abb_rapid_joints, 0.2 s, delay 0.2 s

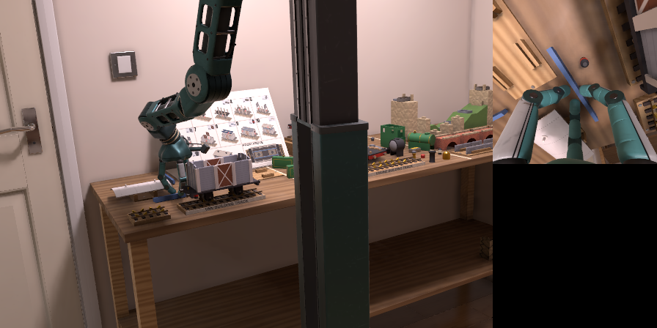R joints 56 12 65 -41 -73 -90, 227 -341 26, 0 0 -100, 71 71 0, 18, tips 0 -18 152, 15 9 153, -15 9 153. Torso joints 843. Base. Camera 264 1103 436, -16 -96 -24, -98 18 -7
MoveAbsJ [55.9,11.8,65.2,-41.4,-73.1,-89.6], vmax, fine, tool0;
g_MoveTo 18.2;
Set_thumb [0.0,-17.5,152.3];
Set_index [15.0,8.7,152.8];
Set_middle [-15.0,8.7,152.7];
Set_torso [842.5];
Set_base [0.0,0.0,0.0];

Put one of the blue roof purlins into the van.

MoveAbsJ [56.0,12.1,63.0,-41.7,-71.3,-88.2], vmax, fine, tool0;
g_MoveTo 0.0;
Set_thumb [0.0,-10.4,152.4];
Set_index [10.2,6.1,152.5];
Set_middle [-10.0,6.0,152.4];
